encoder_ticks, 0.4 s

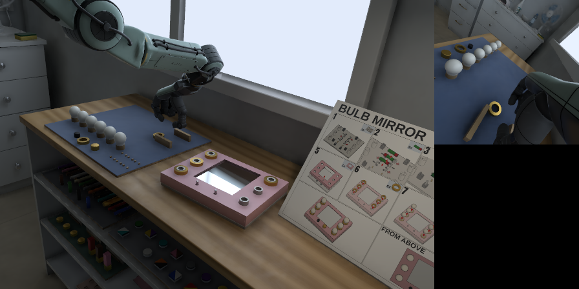R joints 4 41 37 38 -84 -102, 681 80 57, 1 2 -100, -3 100 2, 27, tips 22 24 129, 22 88 131, 8 52 90, -14 48 80. Torso joints 693. Base. Camera -21 -716 498, 69 58 -43, 67 -74 9
2097,2519,2472,2481,1087,887,27,22,24,129,22,88,131,8,52,90,-14,48,80,693,0,0,2048

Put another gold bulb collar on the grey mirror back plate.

2097,2497,2569,2479,1028,933,27,21,24,129,22,88,131,8,52,90,-14,48,79,666,0,0,2048
